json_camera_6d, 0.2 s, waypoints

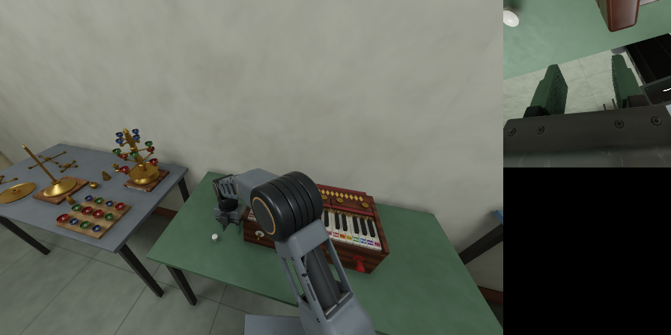R -76 232 711, 7 89 44, 94 9 -32, 54. Base. Camera 792, 0 -79 -62
{"arm": {"position": [-0.076, 0.232, 0.711], "rotation": [0.324, -0.439, 0.838, 0.944, 0.085, -0.320], "gripper": 0.054}, "base": [0.000, 0.000, 0.000]}

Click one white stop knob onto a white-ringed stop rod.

{"arm": {"position": [-0.120, 0.239, 0.743], "rotation": [0.382, -0.184, 0.905, 0.913, 0.226, -0.340], "gripper": 0.054}, "base": [0.000, 0.000, 0.000]}
